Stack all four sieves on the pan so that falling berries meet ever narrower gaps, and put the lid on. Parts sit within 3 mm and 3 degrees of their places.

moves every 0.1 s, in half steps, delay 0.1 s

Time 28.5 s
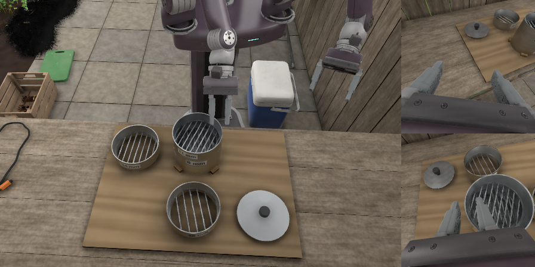C555 R507662378499572430400500502032e486573462 L590658402464558426415513551094e589565474

R397488522502530500500
R385502519500534500500
R381514521500536500500
R381522521502538500500
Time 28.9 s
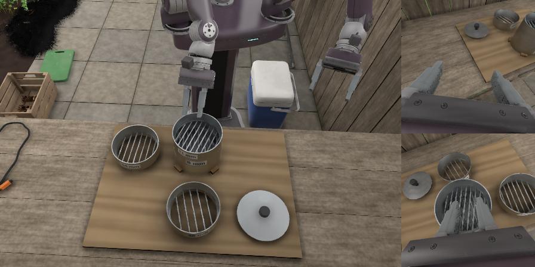C555 R485660382485572432402501522032e481568466 L590658401464558426415513551094e589565474

R382530523502538502500
R386536524500538502500
R390544523500538500500
R392550523500538500500
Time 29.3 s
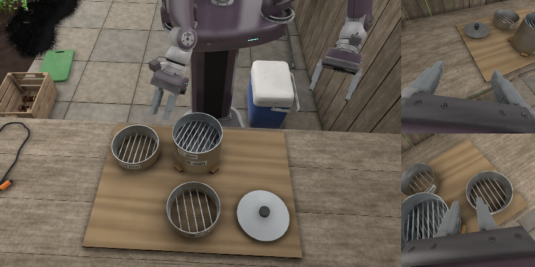C555 R461667386468572439412501547032e477570464 L590658401464558426415513551094e589565474

R394554524502540502500
R399552521502536502500
R410548519500526500500
R429538517500518502500
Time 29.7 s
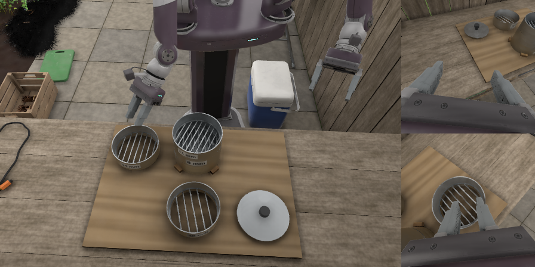C555 R440679390453573450427500568032e472577457 L590658401464558426415513551094e589565474

R452526514
R473514510
hold
hold
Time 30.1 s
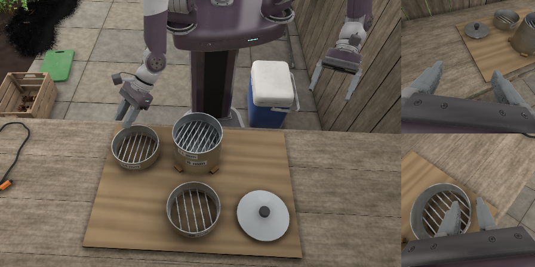C555 R431684392450573453431500572032e467583455 L590658401464558426415513551094e589565474

L500498502
hold
hold
R497508497
R495518495
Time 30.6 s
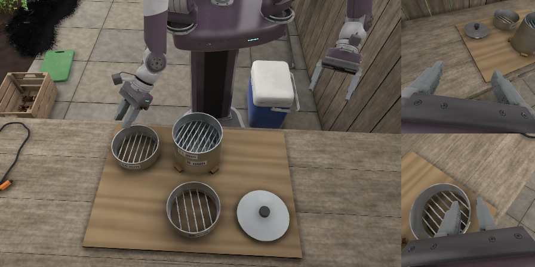C555 R431684392450572452431500572032e467583455 L590658401464558426415513551094e589565474

R493532492e492522474
R492540492e491526467
R493536494e492528480 Le500502500
R495522497
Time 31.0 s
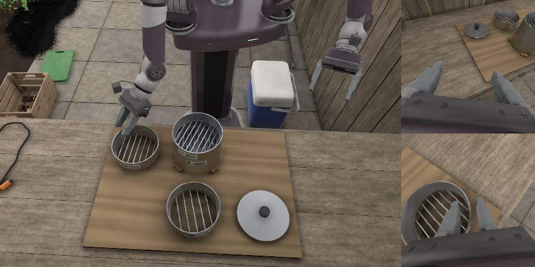C555 R429691390450573453431499572032e466587450 L590658401464558426415513551094e589565474

R498508502
hold
R500498502
hold
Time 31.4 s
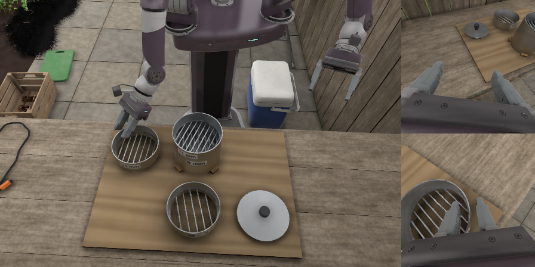C555 R429693390450572453431499572032e465590449 L590658402464558426415513551094e589565474

hold
hold
R502498502
hold
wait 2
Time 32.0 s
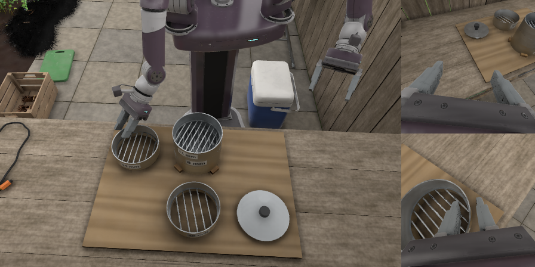C555 R429693389450572453431499572032e465590449 L590658401464558426415513551094e589565474

R500498502500500500468
hold
hold
hold
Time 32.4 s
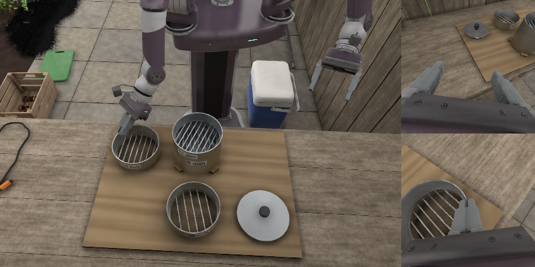C555 R429693389450572453431499572004e465590449 L590658401464558426415513551094e589565474

R500494502
R500484502
R500462502498498500500
R500440500498496500500
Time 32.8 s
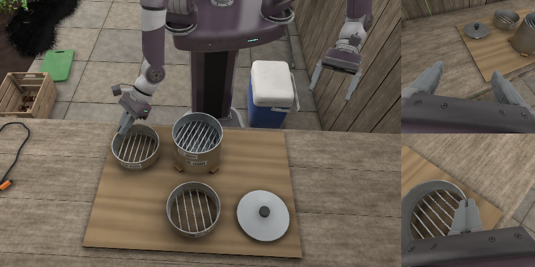C555 R429691389450573453431499572004e465589449 L590658401464558426415513551094e589565474

R499418496498490500500
R500404490498480500500e498430536 Le500500502
R509398486498474500500
R522398484500472500500
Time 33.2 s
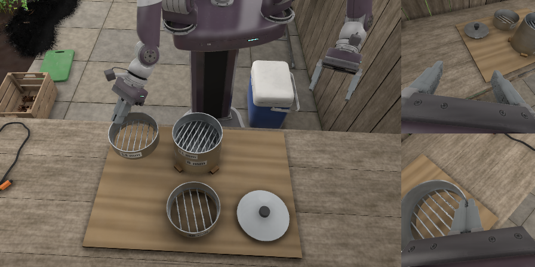C555 R429674388456572447423500564004e466577456 L590657401464558426415513551094e589565474

R543408483500470500500
R566422480498470500500
R585442478498470500500
R597462477498468498500
